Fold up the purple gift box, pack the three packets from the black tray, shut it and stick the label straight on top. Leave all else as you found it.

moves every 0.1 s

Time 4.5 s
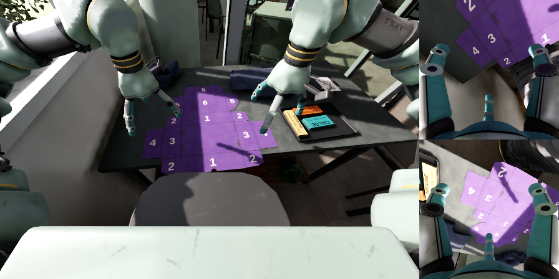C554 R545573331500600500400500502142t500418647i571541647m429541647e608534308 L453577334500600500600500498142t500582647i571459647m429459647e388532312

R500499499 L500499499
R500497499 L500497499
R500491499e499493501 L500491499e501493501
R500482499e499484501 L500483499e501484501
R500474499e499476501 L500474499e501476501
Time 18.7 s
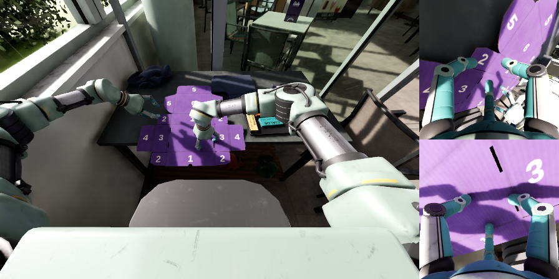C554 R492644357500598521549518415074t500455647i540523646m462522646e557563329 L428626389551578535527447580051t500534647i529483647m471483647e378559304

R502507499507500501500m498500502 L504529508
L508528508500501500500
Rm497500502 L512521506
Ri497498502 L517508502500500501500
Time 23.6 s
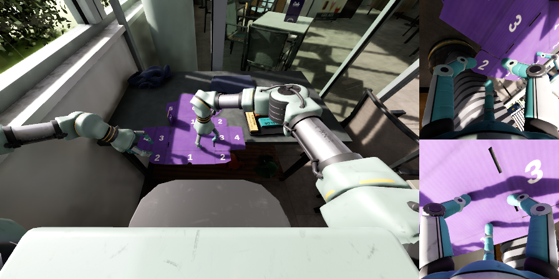C554 R493644358500600500549499413074t500455646i539523646m461522646e553564329 L427636338551585513527470591052t500534647i529483647m471483647e361553280

L506532496
L511525499
Rt500500501i498496501 L516512499
L519499500
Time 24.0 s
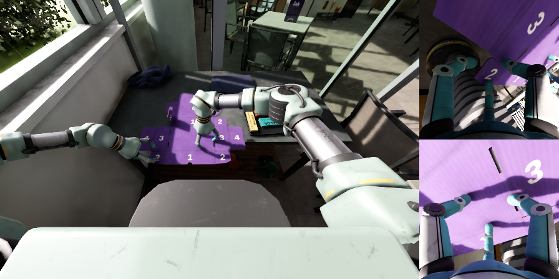C554 R493644358500600499549499413074t500455646i539523646m461522646e553564329 L430646337551585513527470591052t500534647i529483647m471483647e363558283

L519484500500500502500
Rm495503502 L519474500500500503500
L520470500498500507500
L524471500497500511500i500501500e515478527
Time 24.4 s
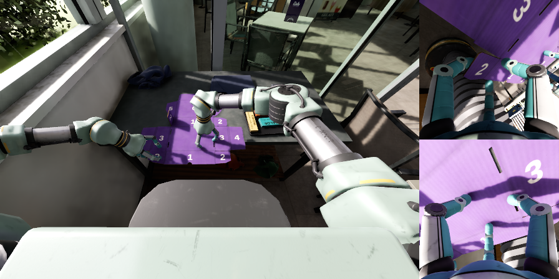C554 R492644358500600500549500413074t500455647i539523647m461523647e553564329 L437639337548587513528471591052t500534647i530482647m471483647e364554286

R501509498i498495500 L529476501495500516500i499501500
Rt500499500 L533481501495500520500
Ri498495500m494503501 L536488501495500521500i497502499
L538495501495500520500
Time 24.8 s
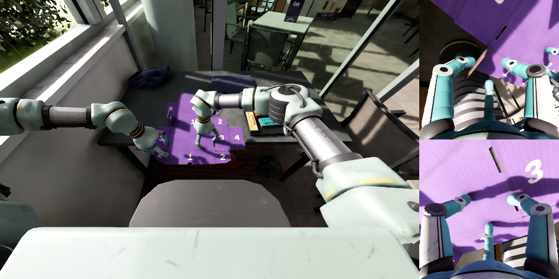C554 R492644358500600499549499413074t500455647i539523647m461522647e553564329 L447632337528596507533483593053t500534647i531482647m471483647e375546302

L537502501496500515500
Rt500499500 L536508501497500510500i497501500
L532515500
Rt500500499 L528519499i497502500
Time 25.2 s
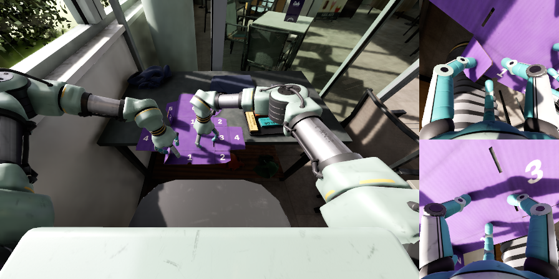C554 R492644358500600499549499413074t500455647i539523647m461522647e552564329 L459635337513599504535492593052t500534647i530483647m471483647e391545316

L520518499
L513513499
Rm494504500
hold
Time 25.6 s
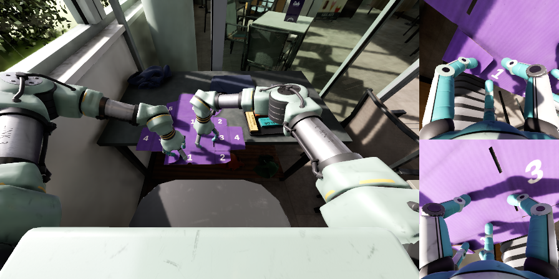C554 R492644358500600499549499413074t500455646i539523646m461522647e552564329 L464640336513599503535492593050t500534647i528484647m471483647e396549319

Rt500500501
Li500500499
hold
Li501499500
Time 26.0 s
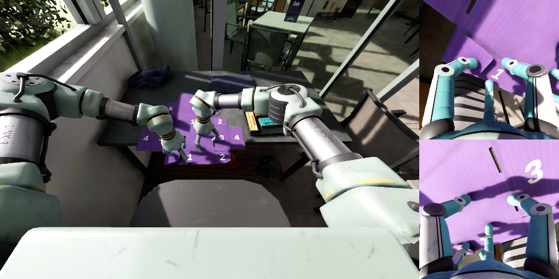C554 R492644358500600500549500413076t500455647i539523646m459524646e552564329 L464640336514599504535492593050t500534647i528484646m471483647e396549319

Rm496503501
hold
Rm497502502 Li501499500
Ri499495501 L499497500i502498501e500496501
L491481499e493484495
L481464499
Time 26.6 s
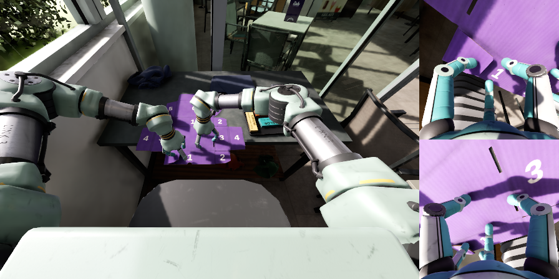C554 R492644358500600499549499413075t500455647i539523647m460523647e552564329 L464639336514599504535492593051t500534647i529483647m471483647e396547319

Rm498501501 L469453499501500499500
L460455501501501496500
L449465507500505491500i500501500
L439477514500508487500
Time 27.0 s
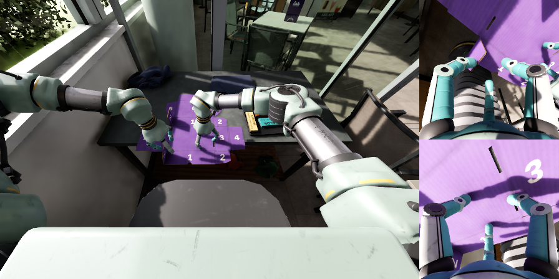C554 R492644358500600499549499413075t500455647i539522647m460523647e552564329 L450624337518598504537489592052t500534647i530482647m471483647e381538308

Rm499501501 L433490520500511483500
L431501523501512481500
L433515522501510482500
L436527520501507484500
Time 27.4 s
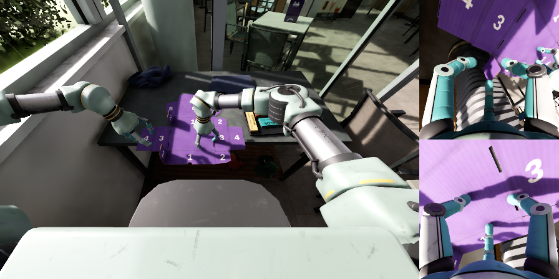C554 R492644358500600499549499413075t500455647i540522647m460523647e553564329 L427623345539592501545480587052t500534647i530483647m471483647e367544291

Rt500501500m499500500 L444538515501504487500
Ri498495500 L453544512501502490500
L469544508501501494500
L484540505501501496500
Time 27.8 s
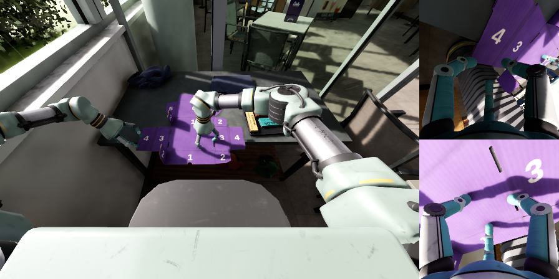C554 R493644358501600500549499413075t500455647i540522647m460523646e553564329 L410637350552586499544474586052t500534647i530483647m471483647e366555289

Ri497495501 L500530502e509517511
L510520500500500498500e508511510
Rm500499501 L519505500500500496500
L522494499500500493500
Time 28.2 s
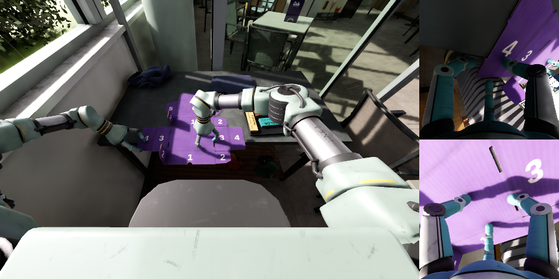C554 R492644358501600500549499413075t500455647i539522647m460523646e553564329 L411646351555584499544472586052t500534647i530483647m471483647e368560292

L524481500500500489500
L525473499500500488500
Ri497495500 L528470499500500491500
Rm501499501 L531470499500500497500i499500500
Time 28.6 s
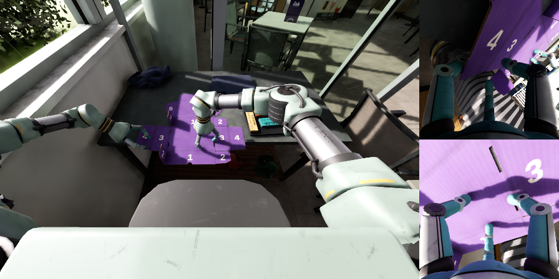C554 R493644358501600499549499413075t500455647i539522647m460523647e553564329 L420638351565576499540467586052t500534647i530483647m471483647e368559291

L533471500500500504500
Rm501498501 L535471500500500510500
L537473500500500515500i497501499
L539476499500500519500i496502499
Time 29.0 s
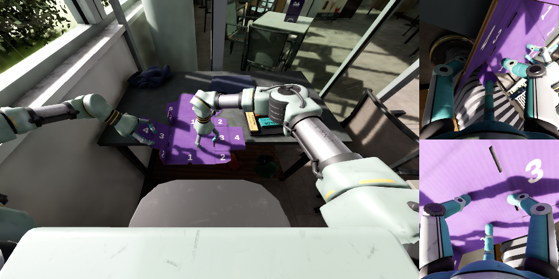C554 R493644358500600499549499413075t500455647i540522647m460523647e553564329 L432629350558582499543471586053t500534647i532481647m471483647e369552294

L541482499500500523500e528463535
Ri496496500 L543487499500500526500i496502499
Rm502498500 L544493500500500528500i496503499
L544499500500500529500i496503499
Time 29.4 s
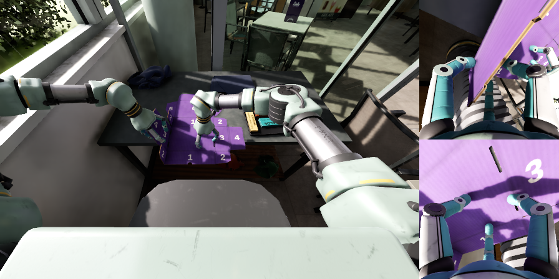C554 R492644358500600499549499413075t500455647i539522646m460523647e553564329 L446624350531595499550484585052t500534647i530482647m471483647e381538307

L543505500501500529500i496502499
L541510500501499527500
Rm502497501 L533510500501499520500
Rt500502500 L523508500500499512500
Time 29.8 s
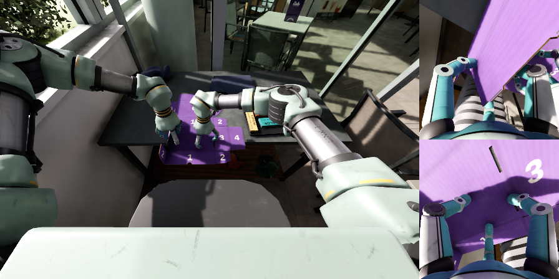C554 R492644358500600500549499413075t500455647i539522646m460523646e552564329 L459627350499600501552500586051t500534647i529483646m471483647e406531322

Rm503497501 L511504499500500505500
hold
Ri496496501
Li498501500
